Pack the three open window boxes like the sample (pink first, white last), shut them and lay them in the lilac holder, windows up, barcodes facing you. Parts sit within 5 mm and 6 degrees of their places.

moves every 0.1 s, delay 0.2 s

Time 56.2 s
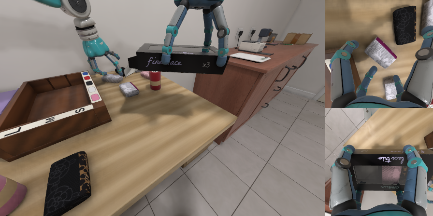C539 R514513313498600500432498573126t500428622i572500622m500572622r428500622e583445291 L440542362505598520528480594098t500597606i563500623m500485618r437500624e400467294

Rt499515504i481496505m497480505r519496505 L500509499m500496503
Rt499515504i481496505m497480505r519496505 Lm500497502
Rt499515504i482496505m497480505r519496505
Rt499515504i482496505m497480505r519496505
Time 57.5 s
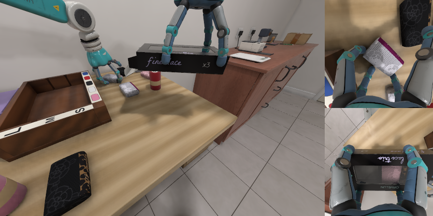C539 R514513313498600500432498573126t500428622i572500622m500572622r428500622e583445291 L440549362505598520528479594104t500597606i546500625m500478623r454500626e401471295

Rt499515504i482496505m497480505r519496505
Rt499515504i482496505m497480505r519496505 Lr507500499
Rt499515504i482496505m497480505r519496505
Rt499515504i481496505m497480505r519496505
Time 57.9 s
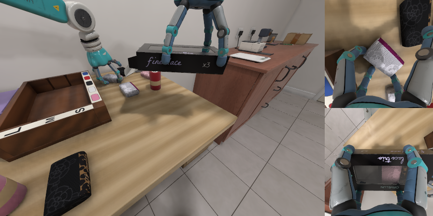C539 R514513313498600500432498573126t500428622i572500622m500572622r428500622e583445291 L440549362505598520528479594104t500597606i545500625m500478623r453500625e401471294

Rt499515504i481496505m497480505r519496505
Rt499515504i482496505m497480505r519496505 L500491499
Rt499515504i482496505m497480505r519496505 L500479499
Rt499515504i482496505m497480505r519496505 L501464498
Rt499515504i481496505m497480505r519496505 L502452496500502500500
Rt499515504i481496505m497480505r519496505 L506449489500509500500
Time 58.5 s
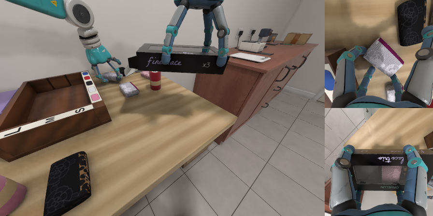C539 R514513313498600500432498573126t500428622i572500622m500572622r428500622e583445291 L440546362505598520528479594104t500597606i545500625m500478623r453500625e400469294

Rt499515504i482496505m497480505r519496505 L512451480500517501500
Rt499515504i482496505m497480505r519496505 L518457471500525501500
Rt499515504i482496505m497480505r519496505 L523464465500530501500
Rt499515504i482496505m497480505r519496505 L526471462500533500500
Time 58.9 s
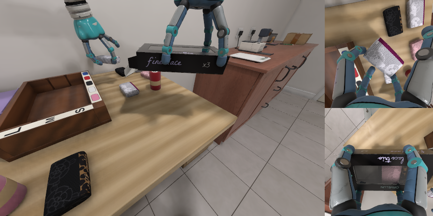C539 R514513313498600500432498573126t500428622i572500622m500572622r428500622e583445291 L443525358508598519540479589104t500597606i545500625m500478623r453500625e396457292

Rt499515504i482496505m497480505r519496505 L527475460499534500500e495485494
Rt499515504i481496505m497480505r519496505 L527479459499534501500
Rt499515504i482496505m497480505r519496505 L527483458500533501500
Rt499515504i482496505m497480505r519496505 L528488458500533500500
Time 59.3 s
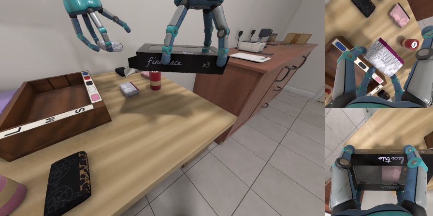C539 R514513313498600500432498573126t500428622i572500622m500572622r428500622e583445291 L455512342515598513577480560104t500596606i545500625m500478623r453500625e392450288

Rt499515504i482496505m497480505r519496505 L528491459500532500500
Rt499515504i482496505m497480505r519496505 L525494464500527500500
R499498499500500499500t499515504i482496505m497480505r519496505 L518496473500520500500
R498498499500500498500t499515504i482496505m497480505r519496505 L510497484500512500500
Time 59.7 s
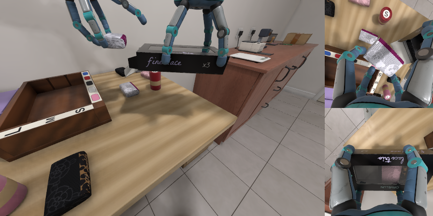C539 R514513313498600500432498573126t500428622i572500622m500572622r428500622e583445291 L467506324519598505597481515104t500597606i545500625m500478623r453500625e393447288

Rt499515504i482496505m497480505r519496505
Rt499515504i482496505m497480505r519496505 L501499498
Rt499515504i482496505m497480505r519496505
Rt499515504i482496505m497480505r519496505
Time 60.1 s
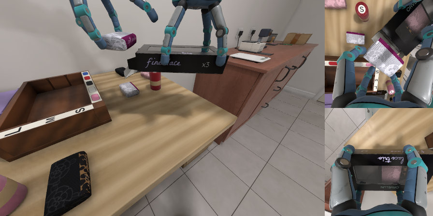C539 R514513313500600500432500573126t500428622i572500622m500572622r428500622e582445291 L472506316519598501598481495104t500597606i545500625m500478623r453500625e395447289

Rt499515504i482496505m497480505r519496505 L501501499
Rt499515504i482496505m497480505r519496505 L504504498
Rt499515504i482496505m497480505r519496505 L505509498499501501500
Rt499515504i482496505m497480505r519496505 L503513499
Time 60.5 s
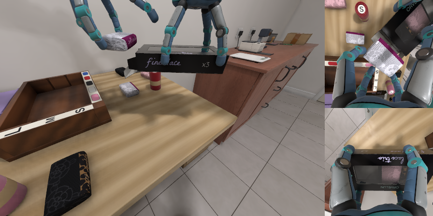C539 R514513313500600500432500573126t500428622i572500622m500572622r428500622e582445291 L472506316519598501598481496104t500597606i545500625m500478623r453500625e395447290

Rt499515504i482496505m497480505r519496505 L503514499500500500500
Rt499515504i482496505m497480505r519496505 L504511499
Rt499515504i482496505m497480505r519496505 L506507499
Rt499515504i482496505m497480505r519496505 L508503499
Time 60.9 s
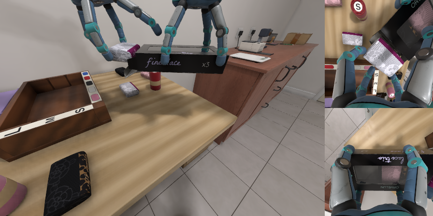C539 R514513313500600500432499573126t500428622i572500622m500572622r428500622e582445291 L474511316518598500598482495104t500596606i545500625m500478623r453500625e397450291

Rt499515504i482496505m497480505r519496505 L508501499
Rt499515504i482496505m497480505r519496505 L507500500
Rt499515504i482496505m497480505r519496505 L505499500
Rt499515504i482496505m497480505r519496505 L503498500
